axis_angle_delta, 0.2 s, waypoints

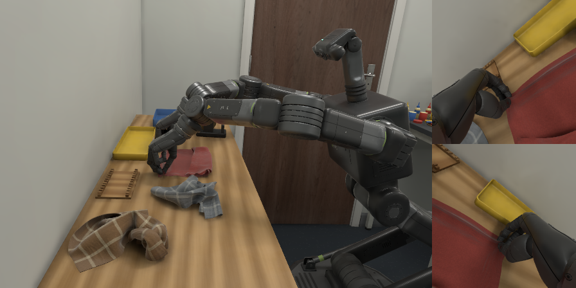R 729 -109 814, 3 0 -100, 100 -3 3, 0, tips 15 43 122, 22 53 124, 2 50 123, -10 42 56, -22 42 51. L 730 100 814, 2 0 -100, -100 3 -2, 0, tips 17 -41 122, 24 -54 125, 7 -51 123, -10 -43 57, -22 -42 51. Base. Camera 669 1080 1231, -9 -94 -32, -100 8 6

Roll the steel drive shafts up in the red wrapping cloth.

right position: 0.0 -0.1 -0.1; rotation: -0.58 0.67 -0.47 0.2; thumb: 0.4 2.6 -1.4; index: -0.3 -1.5 -0.7; middle: 0.3 -0.9 -0.6; ring: -0.1 0.0 0.0; little: 0.0 0.0 0.0
left position: -0.1 0.1 -0.1; rotation: 0.63 0.78 0.04 0.2; thumb: 0.2 -2.8 -1.5; index: -0.5 1.7 -0.7; middle: -0.2 1.1 -0.6; ring: 0.0 -0.1 -0.1; little: 0.0 0.0 0.0
base: 0.0 0.0 0.0
